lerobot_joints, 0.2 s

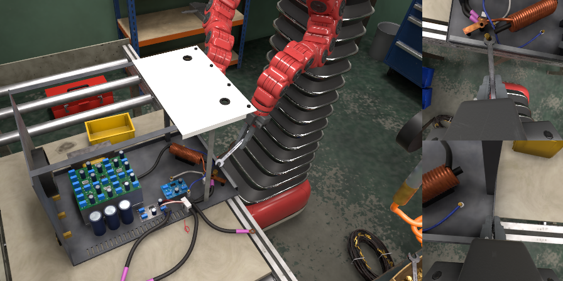R joints -66 0 16 22 8 -26 67, 467 59 42, 42 0 -91, 0 -100 0, 3. L joints 33 -10 7 35 20 -31 -5, 349 246 95, 33 -2 -94, 24 -96 11, 9. Torso joints 871. Camera 856 864 916, -37 -59 -72, -87 48 6
{"right_j1.pos": -65.7, "right_j2.pos": 0.3, "right_j3.pos": 15.6, "right_j4.pos": 21.8, "right_j5.pos": 8.2, "right_j6.pos": -26.1, "right_j7.pos": 66.9, "right_grip.pos": 4, "left_j1.pos": 32.6, "left_j2.pos": -10.1, "left_j3.pos": 6.6, "left_j4.pos": 35.2, "left_j5.pos": 20.1, "left_j6.pos": -30.5, "left_j7.pos": -5.2, "left_grip.pos": 12, "t1.pos": 870.7}

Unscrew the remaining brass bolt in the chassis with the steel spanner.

{"right_j1.pos": -65.7, "right_j2.pos": 0.4, "right_j3.pos": 15.6, "right_j4.pos": 21.8, "right_j5.pos": 8.3, "right_j6.pos": -26.1, "right_j7.pos": 66.8, "right_grip.pos": 0, "left_j1.pos": 32.3, "left_j2.pos": -10.1, "left_j3.pos": 6.5, "left_j4.pos": 35.1, "left_j5.pos": 20.0, "left_j6.pos": -30.5, "left_j7.pos": -5.0, "left_grip.pos": 0, "t1.pos": 870.7}
